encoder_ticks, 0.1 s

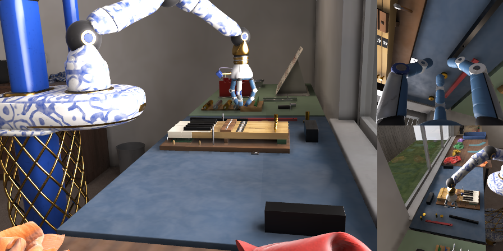R joints -44 59 -10 68 9 54 -52, 526 357 870, 1 -2 -100, 9 100 -2, 34, tips 0 -25 146, 22 12 147, -21 13 146. Torso joints 585. Base. Camera 680 -1158 1137, -24 94 -23, 97 23 -5
1553,2724,1933,2821,2154,2658,1458,34,0,-25,146,22,12,147,-21,13,146,585,0,0,2048

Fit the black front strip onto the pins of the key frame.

1527,2777,1931,2729,2166,2690,1499,34,0,-25,146,22,13,146,-21,12,146,584,0,0,2048
